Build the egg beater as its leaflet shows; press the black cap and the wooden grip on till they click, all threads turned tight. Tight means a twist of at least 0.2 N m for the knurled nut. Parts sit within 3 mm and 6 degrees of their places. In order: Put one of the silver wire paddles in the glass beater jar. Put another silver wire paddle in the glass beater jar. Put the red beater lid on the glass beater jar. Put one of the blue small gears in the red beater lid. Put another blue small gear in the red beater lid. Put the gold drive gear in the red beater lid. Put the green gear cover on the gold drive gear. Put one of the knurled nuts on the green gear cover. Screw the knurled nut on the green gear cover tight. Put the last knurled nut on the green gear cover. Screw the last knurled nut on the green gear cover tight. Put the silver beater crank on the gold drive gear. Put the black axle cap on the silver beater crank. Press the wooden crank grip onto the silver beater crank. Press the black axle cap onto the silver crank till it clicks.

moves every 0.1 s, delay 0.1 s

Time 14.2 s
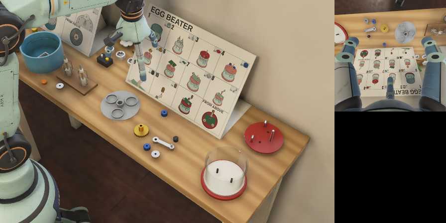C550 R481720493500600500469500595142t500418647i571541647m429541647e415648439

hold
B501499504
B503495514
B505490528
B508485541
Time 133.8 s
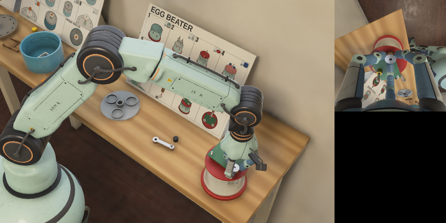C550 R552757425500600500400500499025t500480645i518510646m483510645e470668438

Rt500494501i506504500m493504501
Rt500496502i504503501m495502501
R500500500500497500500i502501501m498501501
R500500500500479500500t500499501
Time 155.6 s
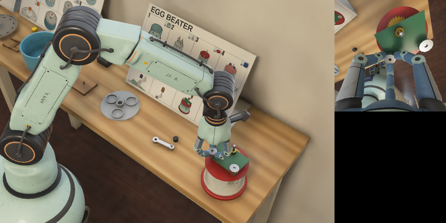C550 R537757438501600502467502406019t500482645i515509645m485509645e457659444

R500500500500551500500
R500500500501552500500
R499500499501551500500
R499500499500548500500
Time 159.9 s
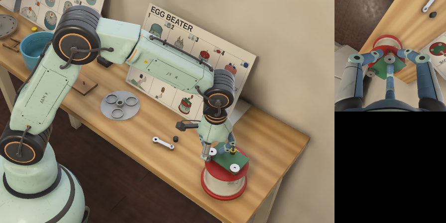C550 R536756438500600500527500596038t500473647i523513646m477513646e457659445

R500500500500449500500
R500500500500449500500
R500500500500449500500
R500500500500449500500
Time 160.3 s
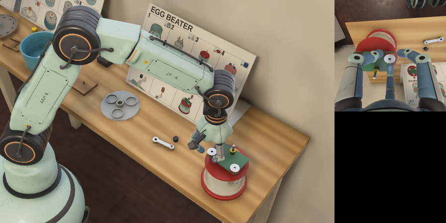C550 R536756438500600501460500592038t500473647i523513646m477513646e457659445

R500500500500449500500
R500500500500452500500
R500500500500470499500
hold
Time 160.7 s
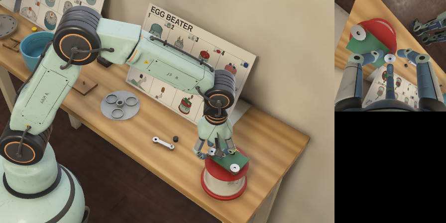C550 R536756438500600501407500538038t500473647i523513646m477513646e458659445

R500500500500499500500
hold
Rt500506500i495497500m505498500
Rt500504499i496498499m503498499
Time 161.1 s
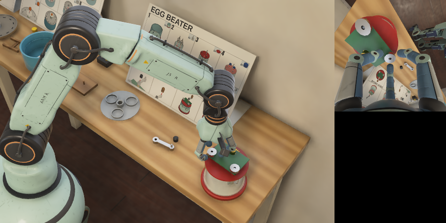C550 R536756438500600501404500530037t500473647i523513646m477513646e457659445

Rt500514494i483491492m517491492
Rt500505500i496498500m504498500
Rt500497502i501501502
Rt500506498i492495497m508496497
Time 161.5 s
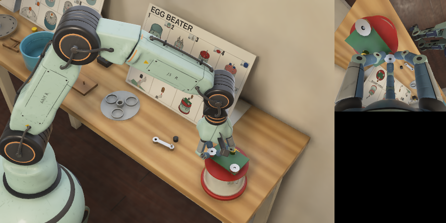C550 R536756438500600501405500530022t500480645i516510644m484509644e457659445

Rt500519489i476485483m523486484
Rt500526484i469482475m530483476
R500500500500504500500t500519489i476486483m524487483
R500500500500522500500t500519490i476486484m524487484
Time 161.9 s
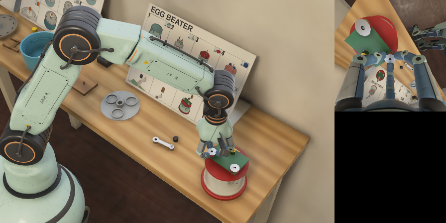C550 R536757438500600501405500530020t500481645i515509644m485508644e457659445

R500500500500541500500i476485483m524486483
R500501500500549500500t500521488i473485481m526484481
R500501500500551500500t500524486i470483477m529482477
R499501500500551500500t500527483i467482473m532481473
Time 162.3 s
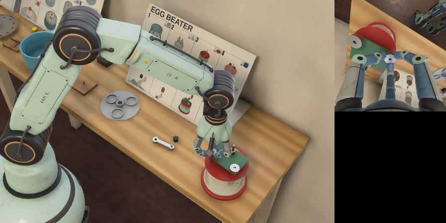C550 R536757438501600500432500574020t500481645i516509644m486509644e457659445

R499501500500551500500
R500501500500552500500
R500501500501551500500t500526484
R499501500501551500500
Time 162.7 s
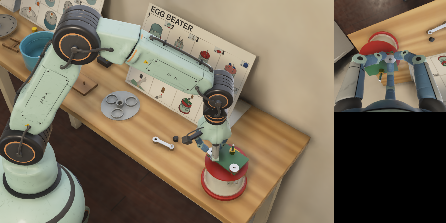C550 R537757438501600500504500600019t500482644i515509644m486509644e457659445

R499501500500552501500
R500501500500551501500
R500501500500551500500
R499501500500552499500
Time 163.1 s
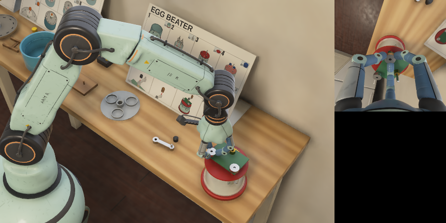C550 R536757438500600500580500561019t500482644i515509644m486509644e458659445

R500501500501552500500
R500501500501551500500
R500501500500552500500
R500501501500551500500
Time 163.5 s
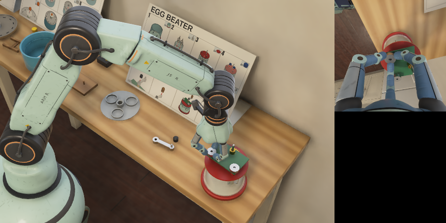C550 R536757438500600500599500486019t500482644i515509644m486509644e458659445

R500501501500551500500
R500501500500551500500
R500501500500551500500i466483473m531480474
R500501500500552500500
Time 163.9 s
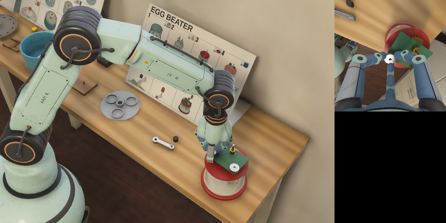C550 R536757438500600500560500420019t500482644i515509644m486509644e458659445

R500501500500552499500
R500501500500551499500
R500501500500551500500
R501501500500551500500
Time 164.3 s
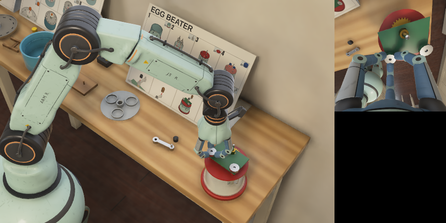C550 R536757438500600500486500401019t500482644i515510644m485509644e458659445

R500501500500552500500
R500501499500551500500
R500501499500551500500
R500501500500552500500
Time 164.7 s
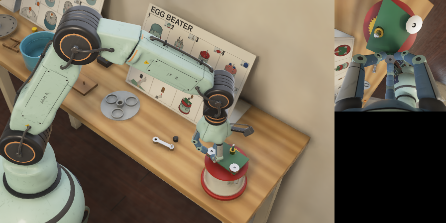C550 R536757438500600500426500433019t500482644i514510644m485508644e458659445

R500501500500548500500
R500501500500529500500
Ri468481473m532482473
R500501499500502500500
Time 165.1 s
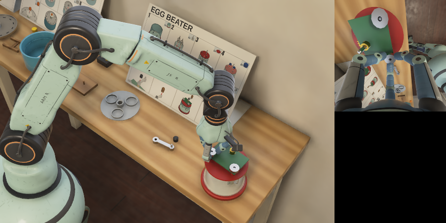C550 R536757438500600500400500491019t500482644i514510644m485508644e458659445

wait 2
Rt500520489i474485482m526485482
Rt500507497i490495495m510494495
Rt500499500i501500500m499500500
R501501500t500497500i502502500m498501500
Rt500497500i502502500m498501500
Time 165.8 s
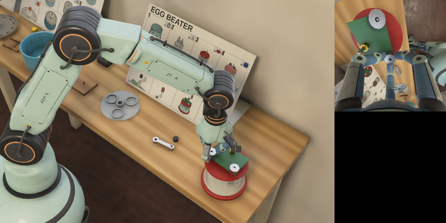C550 R536757438500600500400500493024t500480645i517510645m483510644e458659445

Ri501501500
R500500500500495500500t500499500
R500499500500476500500t500501500
R500498500500457500500
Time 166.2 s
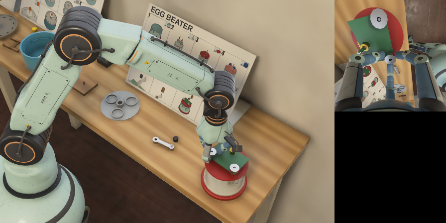C550 R536757438500600500401500485027t500478645i518511645m482510644e458659445

R499498501500448500500
R499499501500447500500
R500500500500447500500
R501500500500446500500
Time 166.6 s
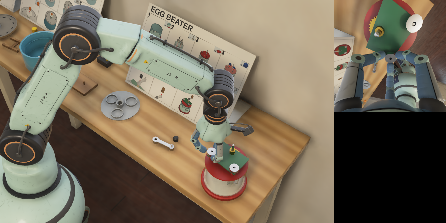C550 R536757438500600500441500420026t500479645i518512645m482510644e457659445

R500500500500446500500
R500500500500446500500
R500500500500446500500
R500500500500447500500
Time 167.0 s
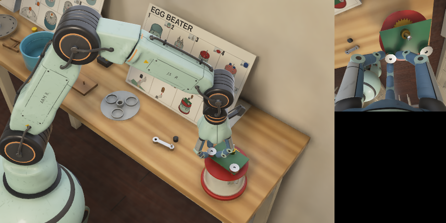C550 R536757438500600500519500402026t500479645i518512645m482510644e457659445

R500500500500446500500
R500500500500447500500
R500500500500446500500
R500500500500446500500
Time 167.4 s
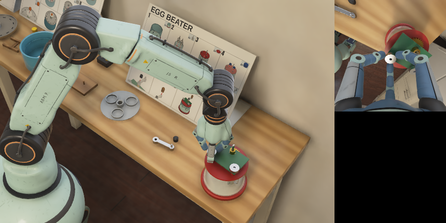C550 R536757438501600500585500447026t500479645i518512645m482510645e457659445

R500500500500446500500
R500500500500446500500
R500500500500445500500
R500500500499446500500m501501500
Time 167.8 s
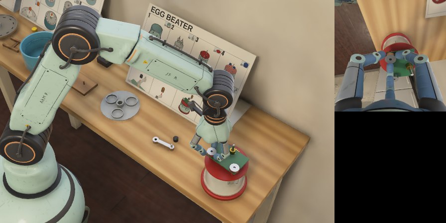C550 R536757438501600501597499526026t500479645i518512645m481510645e457659445

R500500501499446500500m501501499
R500500501500447500500
R500500500500446501500
R500500500499446500500
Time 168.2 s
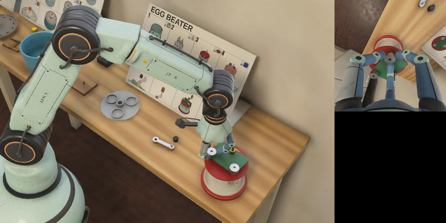C550 R536757438501600501546499589027t500479645i518512645m482511644e457659445

R500500500500447500500m501499500
R500500500500450500500
R500500500500468500500
hold
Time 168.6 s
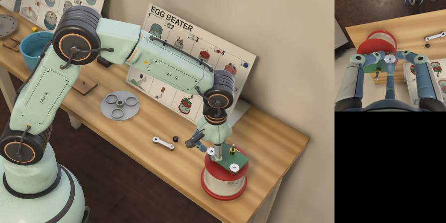C550 R536757438500600501473500596026t500479645i518512645m482511644e457659445

hold
R500500500500500500500t500496502i500499502m500500503
hold
Ri499499502m501500502
Ri497498500m504498500
